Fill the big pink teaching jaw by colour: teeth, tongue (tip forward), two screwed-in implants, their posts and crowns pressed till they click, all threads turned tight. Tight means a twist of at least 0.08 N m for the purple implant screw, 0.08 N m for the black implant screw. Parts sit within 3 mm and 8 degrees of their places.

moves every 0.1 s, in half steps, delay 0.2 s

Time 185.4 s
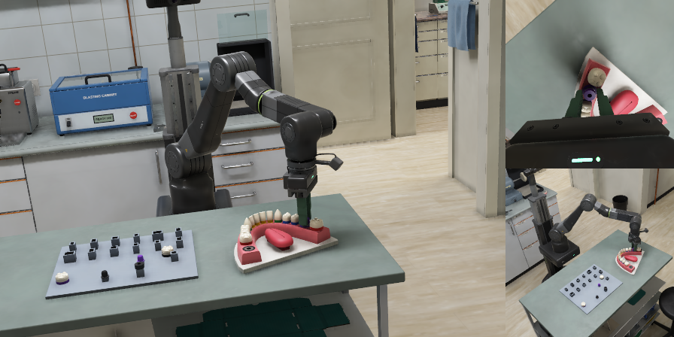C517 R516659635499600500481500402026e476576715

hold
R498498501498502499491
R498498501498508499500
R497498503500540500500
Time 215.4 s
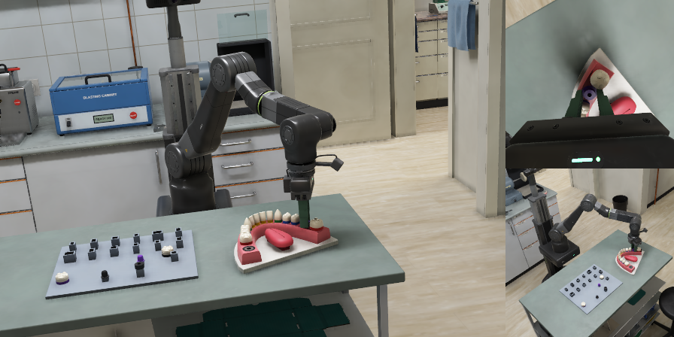C517 R516661635500600501484500401026e476576715

hold
hold
R499498502498508499500
R499498502498540499500
R498498501500574500500
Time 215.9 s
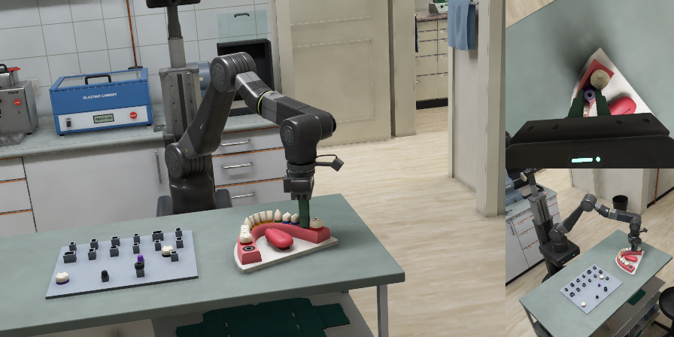C517 R516661635500600500482500402020e476576715

R498498501500598500500
R498498501500606500500
R498498501500602500500
R498498501500590500500
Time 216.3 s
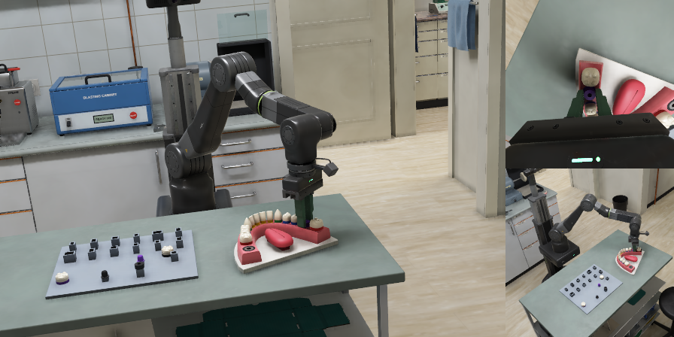C517 R516661636500600500426500433021e476576715

R498498501500556500500
R498498501500522500505
hold
hold
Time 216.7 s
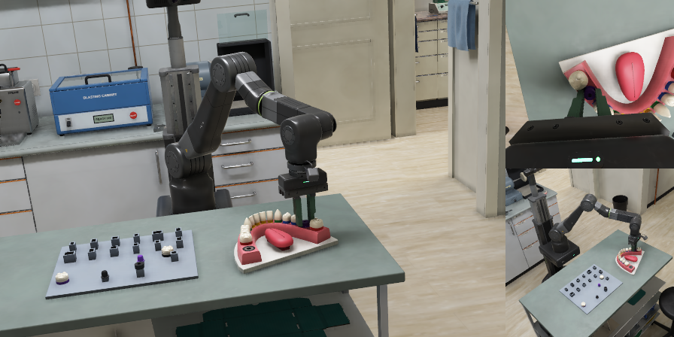C517 R516661636500600501405500470021e476576715

hold
hold
hold
hold
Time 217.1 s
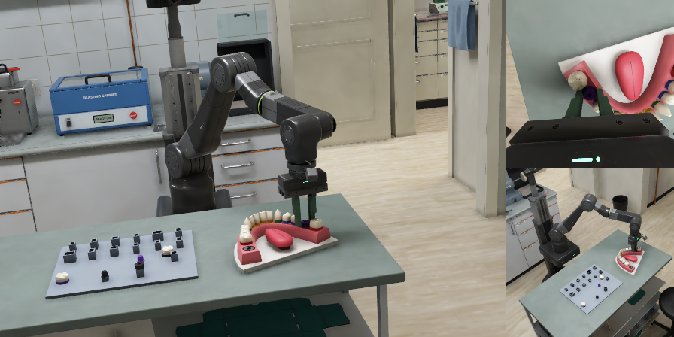C517 R516661635500600501404500471026e476576715

hold
R499480502
R498462501
R497450503
R494448500498500499510
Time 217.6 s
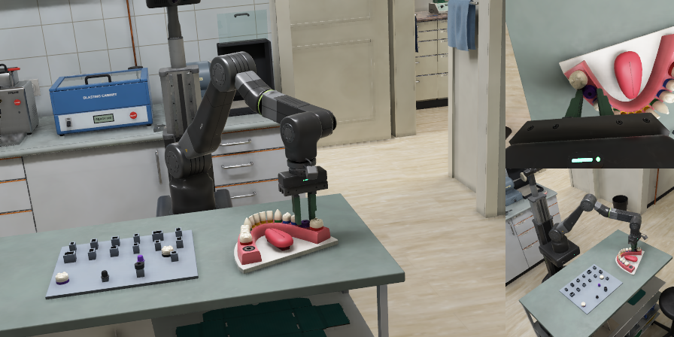C517 R516657635500600500404500471026e476575716

R473464492
R446486484
R422500474502498501500
R407500468500496500500
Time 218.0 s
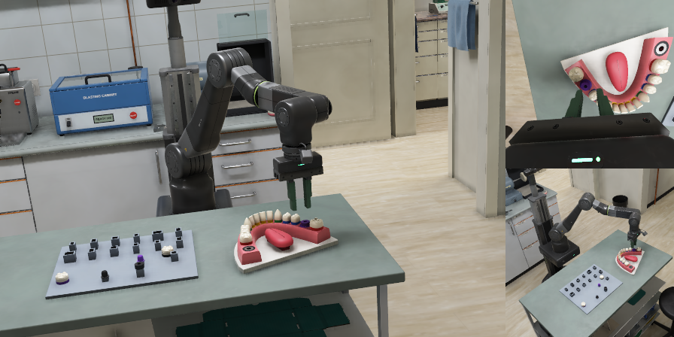C517 R510650634500600500404500471029e472573716

R398500465
R395500466500498500500
R396500464500496500500
R396502464
